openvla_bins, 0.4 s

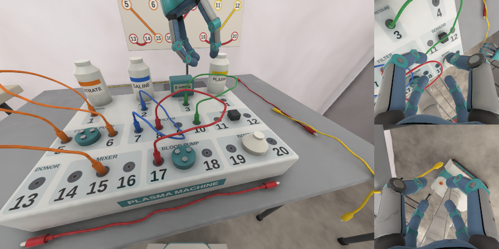R 493 199 256, -36 50 79, -26 76 -60, 42, tips 0 -28 123, 28 0 123, 0 28 123, -28 0 124. L 34 -147 258, 43 73 53, 75 -62 24, 42, tips 0 28 123, 28 0 123, 0 -28 123, -28 0 123. Base. Head 0 41. Camera 1051, 0 -75 -66

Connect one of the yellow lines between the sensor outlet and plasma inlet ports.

127 155 143 128 128 128 86 128 128 128 128 128 128 128 128 128 128 128 128 128 128 128 128 128 128 85 128 128 128 128 128 128 128 128 128 128 128 128 128 128 128 128 128
